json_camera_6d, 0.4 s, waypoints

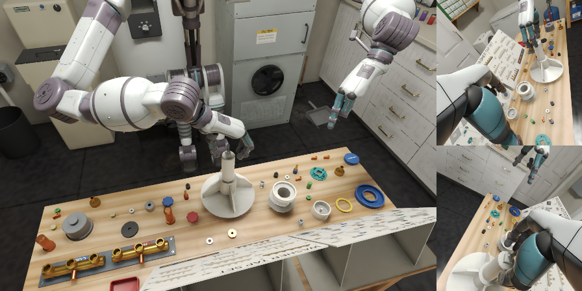R 31 20 798, 3 69 72, 100 -5 1, 49, tips 21 23 153, 34 93 155, 9 93 155. L 385 -103 812, -1 68 74, 64 -56 52, 81, tips 21 11 153, 22 -127 154, 8 -54 93. Camera 835, -2 -70 -72
{"right": {"position": [0.031, 0.020, 0.798], "rotation": [-0.046, -0.722, 0.691, 0.999, -0.052, 0.012], "gripper": 0.049, "thumb": [0.021, 0.023, 0.153], "index": [0.034, 0.093, 0.155], "middle": [0.009, 0.093, 0.155]}, "left": {"position": [0.385, -0.103, 0.812], "rotation": [-0.764, -0.480, 0.431, 0.645, -0.557, 0.523], "gripper": 0.081, "thumb": [0.021, 0.011, 0.153], "index": [0.022, -0.127, 0.154], "middle": [0.008, -0.054, 0.093]}}

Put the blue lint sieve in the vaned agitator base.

{"right": {"position": [0.022, -0.026, 0.747], "rotation": [-0.042, -0.724, 0.688, 0.999, -0.048, 0.010], "gripper": 0.050, "thumb": [0.021, 0.023, 0.153], "index": [0.034, 0.093, 0.155], "middle": [0.009, 0.093, 0.155]}, "left": {"position": [0.428, -0.049, 0.830], "rotation": [-0.928, -0.341, 0.151, 0.353, -0.675, 0.647], "gripper": 0.080, "thumb": [0.021, 0.010, 0.153], "index": [0.022, -0.127, 0.154], "middle": [0.008, -0.054, 0.093]}}
